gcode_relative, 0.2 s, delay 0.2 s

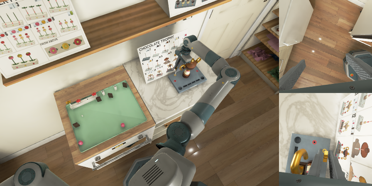R 291 -780 977, 8 20 -98, 85 -53 -4, 20. L 559 554 1072, 0 0 -100, 0 -100 0, 128. Base. Camera 119 8 2063, 25 -38 -89, -85 -52 -2

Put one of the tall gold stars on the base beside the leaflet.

T1 G91 G1 X-0.5 Y-1.6 Z0.3 A0.5 B-0.3 C0.0 S16.3
